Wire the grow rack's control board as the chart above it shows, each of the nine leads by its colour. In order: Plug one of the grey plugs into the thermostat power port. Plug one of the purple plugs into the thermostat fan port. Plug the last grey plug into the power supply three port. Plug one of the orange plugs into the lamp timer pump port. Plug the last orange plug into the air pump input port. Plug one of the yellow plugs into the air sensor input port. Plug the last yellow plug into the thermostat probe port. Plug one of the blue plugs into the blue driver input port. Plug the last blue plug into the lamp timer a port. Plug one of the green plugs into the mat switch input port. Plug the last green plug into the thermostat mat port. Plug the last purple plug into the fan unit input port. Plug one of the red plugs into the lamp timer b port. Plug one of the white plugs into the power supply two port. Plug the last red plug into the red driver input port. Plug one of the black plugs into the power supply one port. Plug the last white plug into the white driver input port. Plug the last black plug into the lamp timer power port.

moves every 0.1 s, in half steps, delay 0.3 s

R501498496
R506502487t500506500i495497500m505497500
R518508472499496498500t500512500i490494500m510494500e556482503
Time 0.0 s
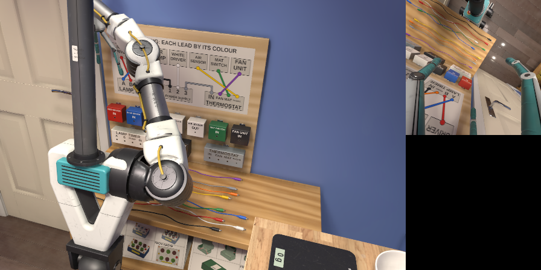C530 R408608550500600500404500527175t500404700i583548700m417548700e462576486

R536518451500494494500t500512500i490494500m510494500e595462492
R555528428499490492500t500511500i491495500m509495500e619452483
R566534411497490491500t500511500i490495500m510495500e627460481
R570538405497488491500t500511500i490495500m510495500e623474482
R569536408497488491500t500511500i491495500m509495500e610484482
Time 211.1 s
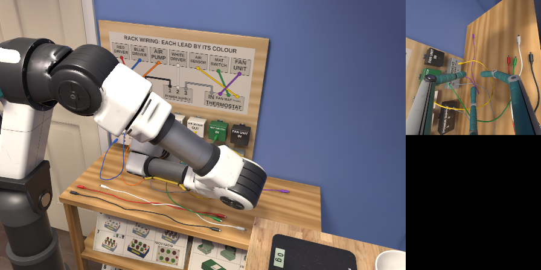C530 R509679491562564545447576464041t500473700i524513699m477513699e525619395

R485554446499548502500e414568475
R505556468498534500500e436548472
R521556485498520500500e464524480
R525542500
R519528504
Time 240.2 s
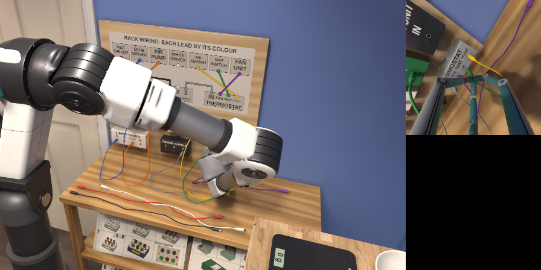C530 R533702525522559578484581443000t500499698i504504700m495503700e536601403

R506492517
R503494514498496500500
hold
R497496505
hold
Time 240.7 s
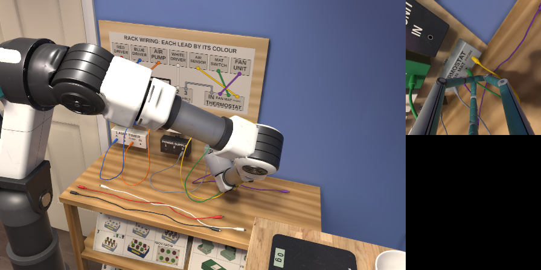C530 R535701529517561577487579440000t500499698i504504700m495503700e537600404

hold
hold
R499494506
R500492510
R500490510
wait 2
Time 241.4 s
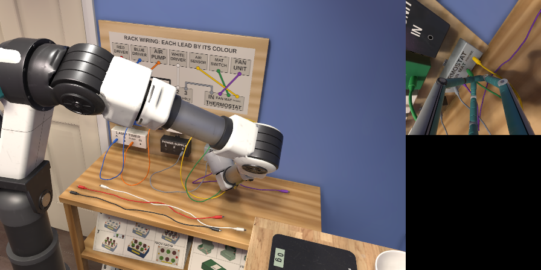C530 R535701530516562577488578439000t500499698i504504700m496503700e537600405

hold
hold
R502494510
R503492514
R505490519
R503490522
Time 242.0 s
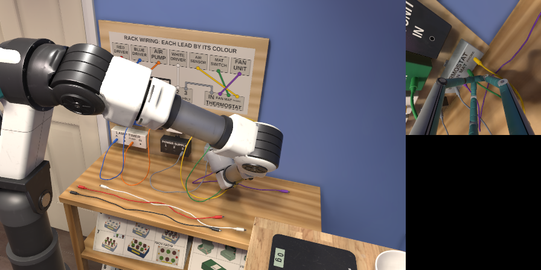C530 R535700531516562577488578439000t500499698i504504700m496504700e537599406

R504490526
R504490528t500522490i467478480m533479480
R504490528t500516493i474481485m527482485
Rt500510497i480484490m521485490
Rt500504499i487487494m514488494
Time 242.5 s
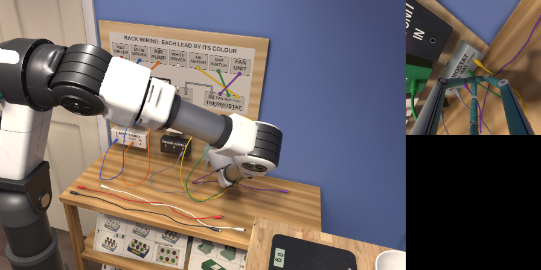C530 R536700532515563576488578438000t500501697i503506700m495505700e537599407

Rt500502500i490489496m511490496
Ri490489495
hold
hold
R501492512t500497499i497492497m505494496
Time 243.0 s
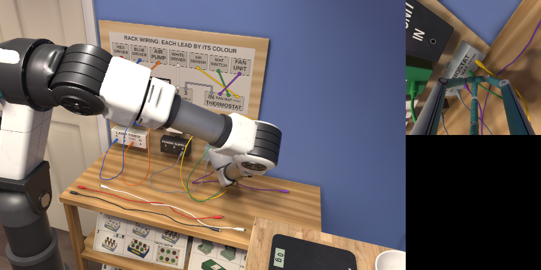C530 R536700533515563576488578438000t500500698i504508700m495507700e537599408

R499490506t500484501i510500499m493502498
R498490500t500476501i519505500m484507499
R494490493t500479502i520505501m482510501
R489490478i512505501m488507501
R487484470m496502500
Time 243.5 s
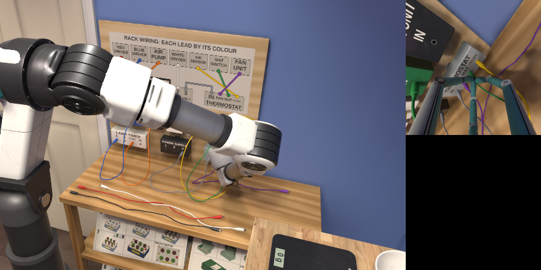C530 R536699534516562577488578439008t500489699i507508699m491505699e536599408

R484474459t500499500i501499500
R481464447
R476446432
R476438423502502500500
R495450442500516500500
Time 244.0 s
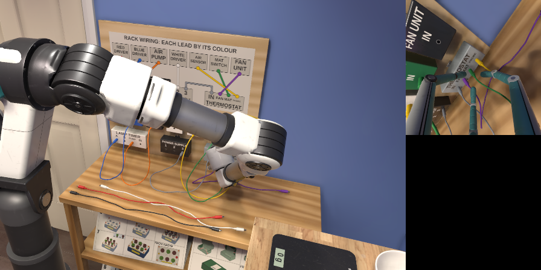C530 R535697529516562577488578439041t500473700i523514700m476513700e538597404

R519474469500530502500
R541494492499546502500
R553502498499554502500
R557502497496560501500
R559502497496560501500
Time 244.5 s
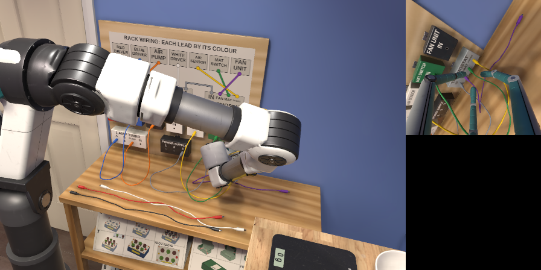C530 R535688517524562575480578441041t500473700i523513700m476513700e542587396

R561500498496562501500
R561502498499562502500
R561502498499562502500
R563502498498562500500e478534556
R567502499496562501500
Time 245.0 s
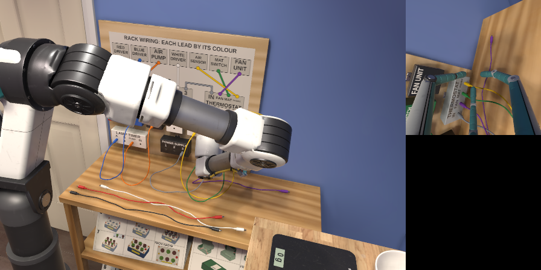C530 R549689516549564559458577452041t500473700i523513700m476513700e540593402

R570506502496560501500
R576514501497554503500
R577526503498548500500
R571536506498534500500
R554542512500518500500
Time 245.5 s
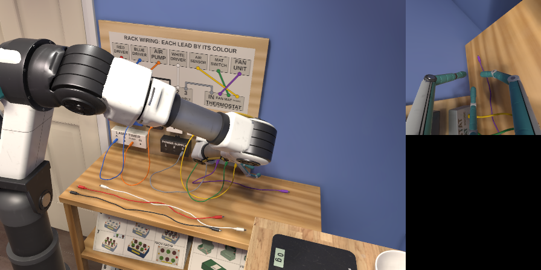C530 R567691514570566527438575478041t500473700i523513700m476513700e535601414

R538534512
R522524507
R511510502
R502504501500500500500
hold
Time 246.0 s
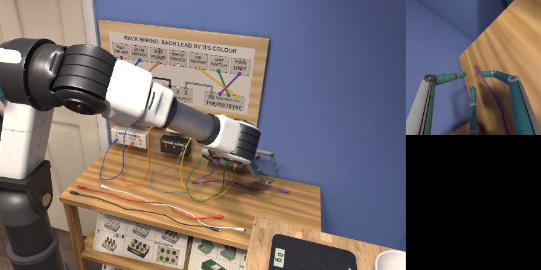C530 R580699515573567512434574490041t500473700i523513700m476513700e528608425

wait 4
R499496496
hold
hold
hold
R515522503t500504500i497498500m503499500
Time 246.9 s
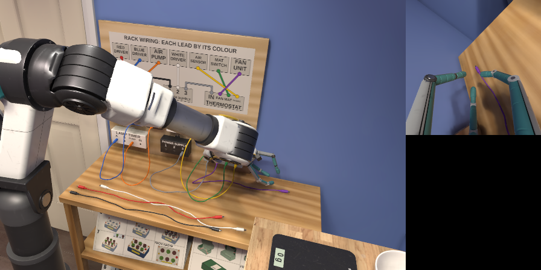C530 R582701515573567512434574490041t500473700i523513700m476513700e526609426

R532550507t500506500i495497500m505498500
R541574509500498498500t500506500
R539578509t500506500i495497500m504497500
R526566504t500506500i495497500m504497500
R515548501t500506500i495497500m504497500
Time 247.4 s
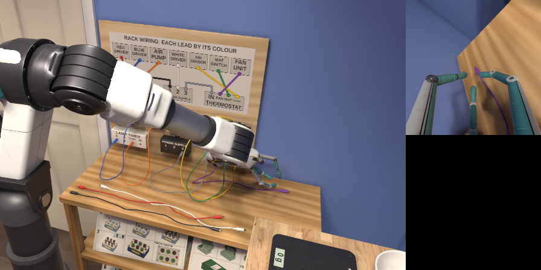C530 R586706516573567512434574490033t500478700i520511700m480512700e524611428

R504526499t500506500i495497500m504497500
R500510498t500506500i495497500m504498500
R497502497t500506500i495498500m504499500
R497502497t500506499i495498500m504499500
Rt500506500i495498500m504499501
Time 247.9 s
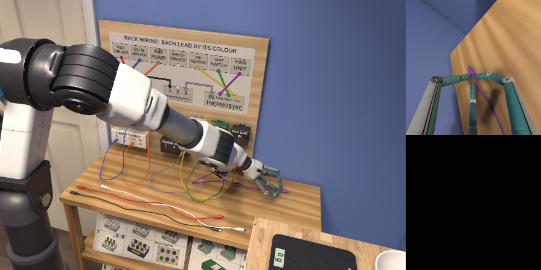C530 R591718517574566512434575489017t500486700i513507700m485507699e513619436

Rt500506500i496498500m504500501
Rt500499500i499501500m504500500
Rt500499499m506499500
R497496497
R496490493i500501500m505499500
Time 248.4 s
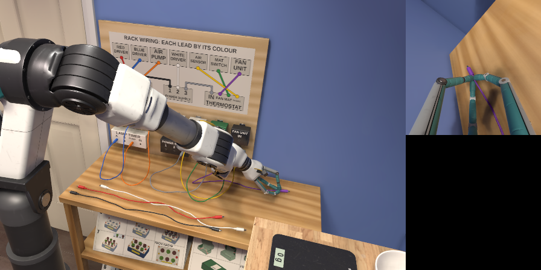C530 R591719518574566513435575489002t500495700i507503700m491503700e513619436

R493484481m506498499
R489476472m507497499
R482464459
R476452452m503499499
R474446451t500507498i490496496m510495495e556456440
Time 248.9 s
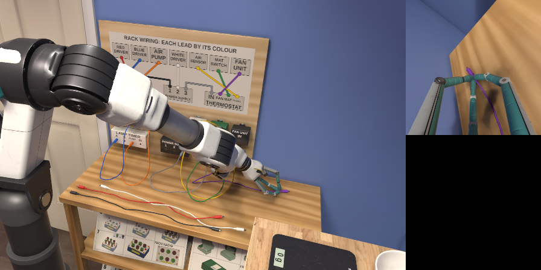C530 R590718516574566512434575489002t500493699i508503700m494502700e514619435

R476446458t500513495i482491492m518490491
R483462473t500517493i478488490m523487488
Ri479489490
hold
Rt500514494
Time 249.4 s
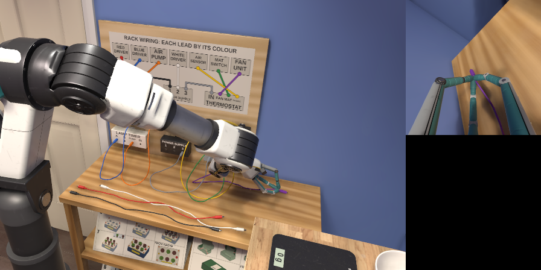C530 R586709508574566513435575489000t500495699i507503699m496502700e526611422

hold
R495492497500498500500t500517493i476487488m526485486
R490472492502492500500t500525488i466482481m536479478
R481448482503484497500t500527487i465481479m537478476
R471412472505474495500m538478476
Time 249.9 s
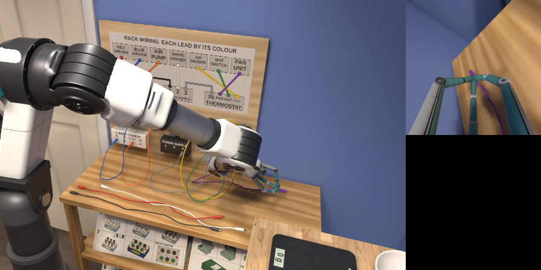C530 R585708506574566513434575489000t500496698i505502699m496502700e528609420

R457388465508464492500
R445380466510454489500
R432388473512446489500
R425410485511444487500
R419430496511442487500i465480479
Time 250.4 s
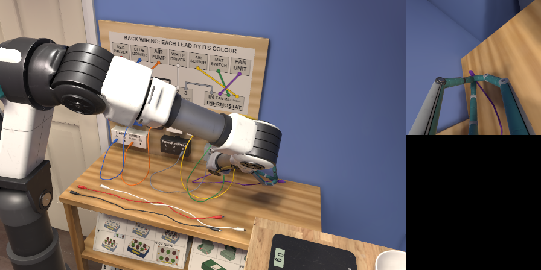C530 R580692502572563528440577481000t500497697i505502699m497503700e536599409

R417452507511442487500
R417464513512442489500
R417474515512442489500
R418476519512442489500
R427484529512442489500
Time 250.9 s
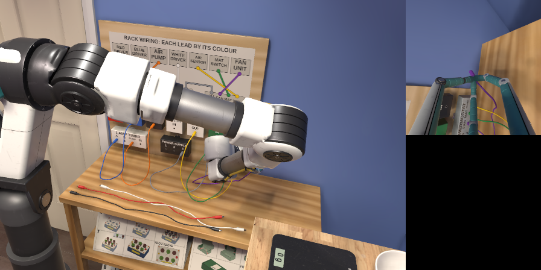C530 R563675503559553561459585466000t500497697i505503699m497503700e543582392

R438490543510446489500
R460504557508454490500
R477512567506464492500
R492514561505474495500
R497512550503484497500
